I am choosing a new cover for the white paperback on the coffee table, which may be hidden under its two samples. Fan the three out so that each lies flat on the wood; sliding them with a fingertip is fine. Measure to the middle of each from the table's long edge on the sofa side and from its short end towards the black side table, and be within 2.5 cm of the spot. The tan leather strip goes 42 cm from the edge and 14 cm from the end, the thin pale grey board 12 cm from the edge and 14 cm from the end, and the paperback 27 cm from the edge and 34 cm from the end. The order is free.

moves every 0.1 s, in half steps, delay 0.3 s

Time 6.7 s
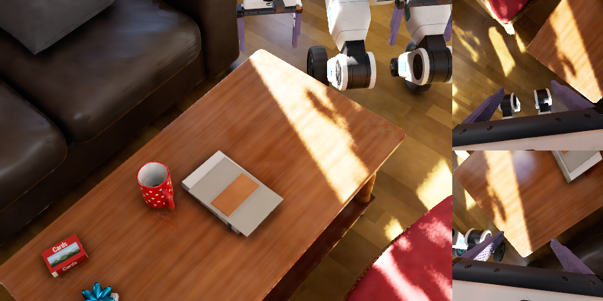C555 R516760515500600500400500496128e488668580 L611750503500600500400500496128e686691508

hold
Re496508502
Re493520503
Re492526506
R498502496500502500462e491530504
R492506477496506500500e491532495
R486514454491510500500
R483522431489516500500
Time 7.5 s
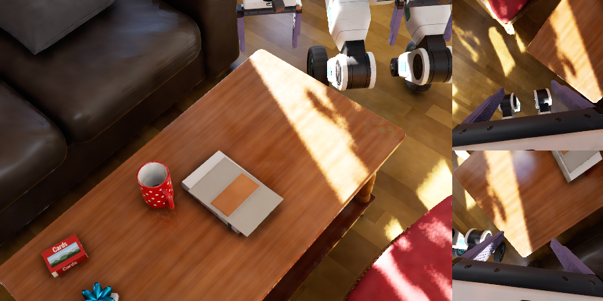C555 R516760514500600500400500497128e486674581 L611750503500600500400500496128e686691508

R477526414486520502500
R474528407483522501500
R475526404481524502500
R475526404480524504500
R474526402481524506500
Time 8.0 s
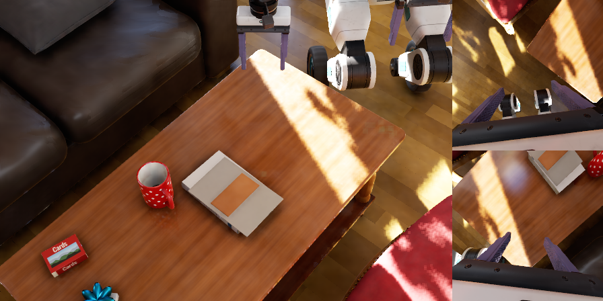C555 R511765497499599490401500510090e484689575 L611750503500600500400500496128e686691508

R472528403483524505500
R472528403484522507500
R474526402482522508500
R474524402480522509500
R472524403481522511500
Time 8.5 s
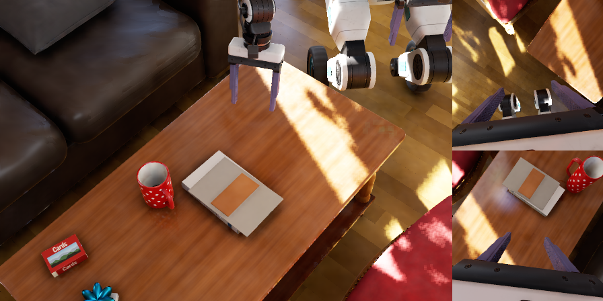C555 R503773471492597476405501532090e490719561 L611750503500600500400500496128e686691508

R472524403483524510500
R474526402483524510500
R474526402483522510500
R472524403483522512500
R472520407483522512500
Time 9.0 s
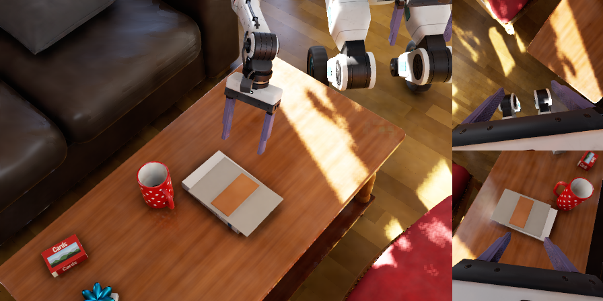C555 R495782442477591465416500554090e505730541 L611750503500600500400500496128e686691508

R477516425485518511500
R485510446489512509500
R491502471
R495498489
hold
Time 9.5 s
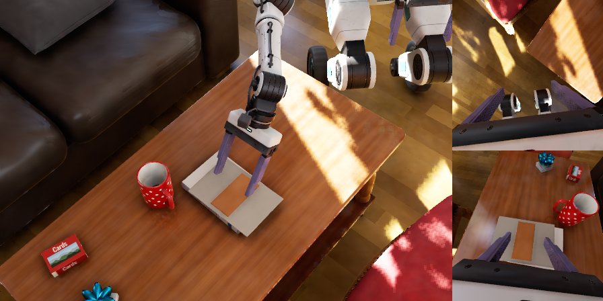C555 R489788422464585461426500568090e519729525 L611750503500600500400500496128e685691508

hold
hold
hold
R500520500
R499540498
R501544497
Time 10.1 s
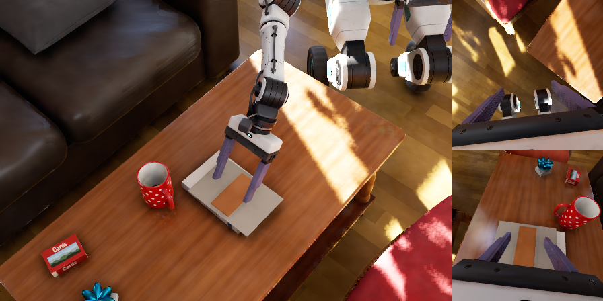C555 R488788420462583459427500568090e523727522 L611750503500600500400500496128e686691508

R502532499
R500518500
R500508500
hold
hold
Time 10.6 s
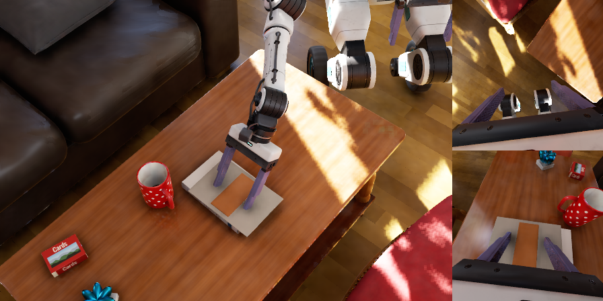C555 R488796420462583459427500569090e526728520 L611750503500600500400500496128e686691508

R504508524
R510510548e444538560
R511510565
R515510572
R514510581
R515512583504500498500
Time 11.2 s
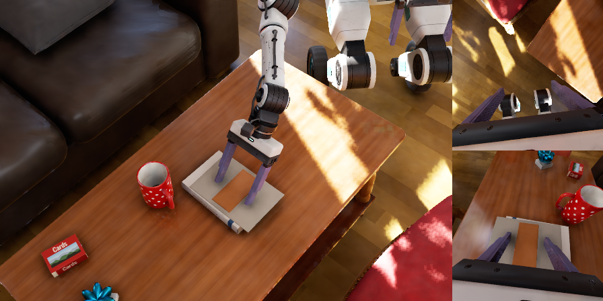C555 R489796424461582458427500568090e520733527 L611750504500600500400500496128e686691508

R515516572
R512522562
R512524556
R509518555
R509518555
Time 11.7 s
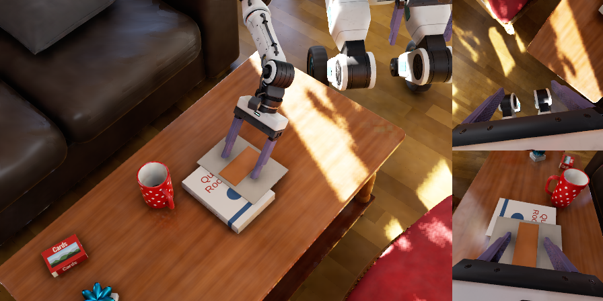C555 R494797445461582458427500568090e506738548 L611750504500600500400500496128e686691508

R511520554e476490539
R510530552
R511540554
R515542568508502494500
R518542584513502490500
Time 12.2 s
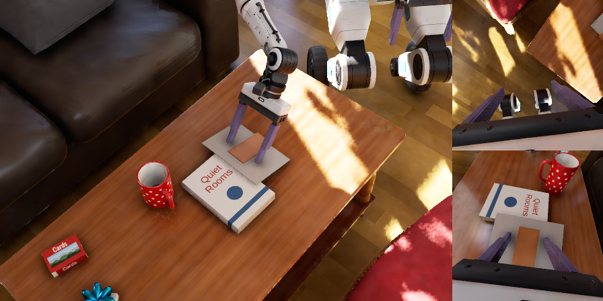C555 R497799458461582458427500568090e499736559 L611750504500600500400500496128e686691508

R516514589511500491500
R520514598513500490500
R521514602513502490500
R521514602513502490500e466430532
R521514602513500490500
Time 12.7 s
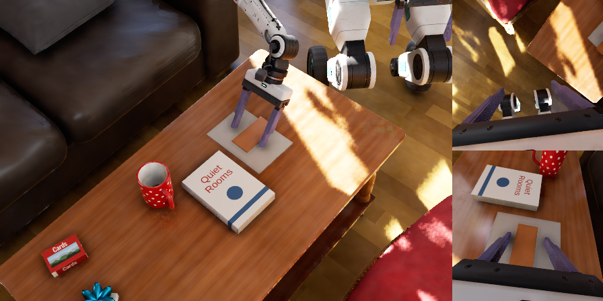C555 R500803475464585461427500568090e494732568 L611750504500600500400500496128e686691508

R521514602515500489500
R522514604515502489500
R520514600513502490500
R517514587511502491500
R513512569510502493500
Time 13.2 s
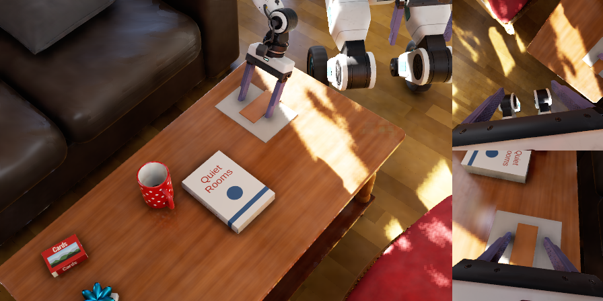C555 R506803500471590468426501568090e485711577 L611750504500600500400500496128e686691508

R508512542508502494500
R504512520
hold
hold
R501506506504502498462
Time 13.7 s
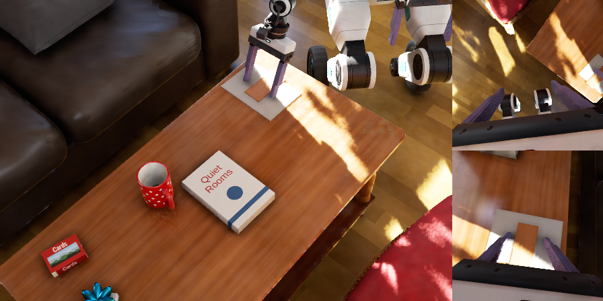C555 R510803518476593474426500568089e484690572 L611750504500600500400500496128e686691508

R501500502
hold
R499500498
hold
hold
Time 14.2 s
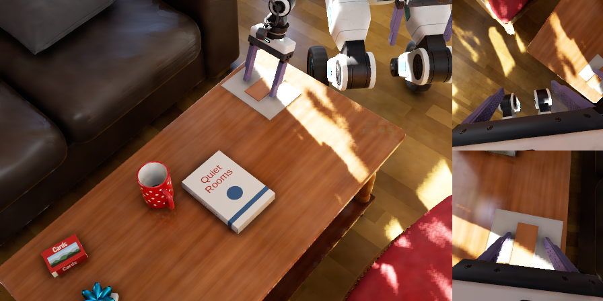C555 R510803518476594475427500568090e484690572 L611750503500600500400500496128e686691508

hold
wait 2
R506478495500500500490
R516460486
R530468469
R541486455
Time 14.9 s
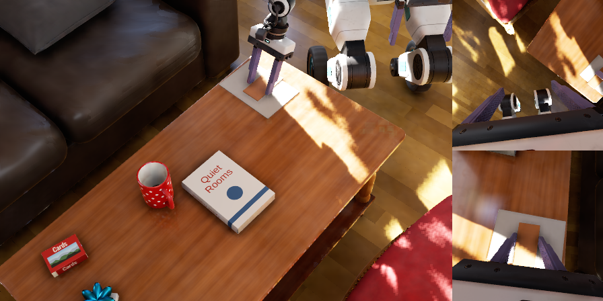C555 R510803518477594475427500568059e484690572 L611750503500600500400500496128e686691508

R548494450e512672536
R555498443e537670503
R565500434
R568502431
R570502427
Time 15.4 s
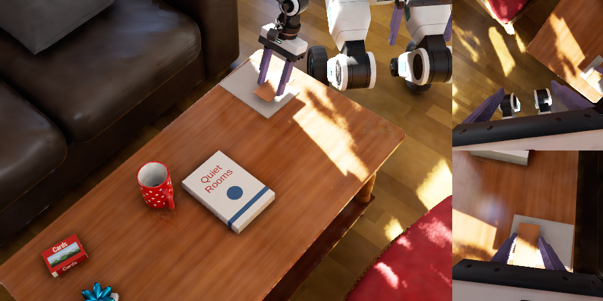C555 R518797509477594476427500569059e485710577 L611750503500600500400500496128e686691508

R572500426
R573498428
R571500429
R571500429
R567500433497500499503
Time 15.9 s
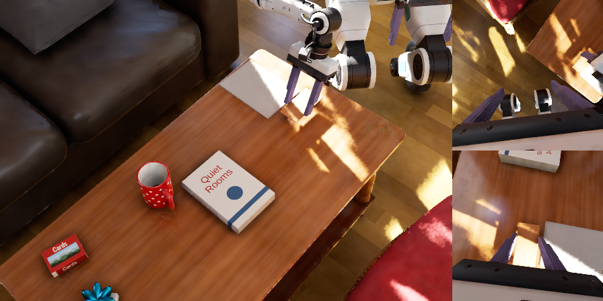C555 R539797487476594476427499569059e507745556 L611750503500600500400500496128e686691508

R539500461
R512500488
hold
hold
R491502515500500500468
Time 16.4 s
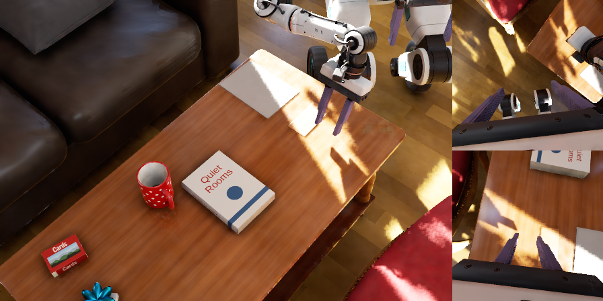C555 R554797471476594476427499569049e521749543 L611750503500600500400500496128e685691508

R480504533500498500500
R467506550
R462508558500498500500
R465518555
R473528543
